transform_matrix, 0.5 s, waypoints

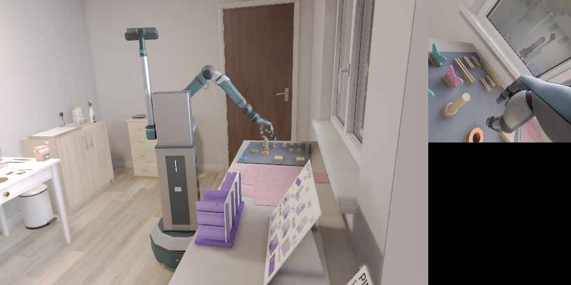R -15 -626 131, -10 -13 -99, -3 -99 14, 21, tips 15 21 125, 16 72 125, 6 44 74. Base. Camera -2009 -479 669, 96 11 -28, 10 -99 -5
matrix: 0.995 -0.033 -0.097 -0.015 -0.046 -0.990 -0.132 -0.626 -0.092 0.136 -0.986 0.131; gripper: 0.021; thumb: 0.015 0.021 0.125; index: 0.016 0.072 0.125; middle: 0.006 0.044 0.074
base: 0.000 0.000 0.000

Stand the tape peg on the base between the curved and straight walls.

matrix: 0.995 -0.047 -0.086 -0.017 -0.058 -0.989 -0.135 -0.626 -0.079 0.139 -0.987 0.131; gripper: 0.022; index: 0.015 0.072 0.126
base: 0.018 0.000 0.049
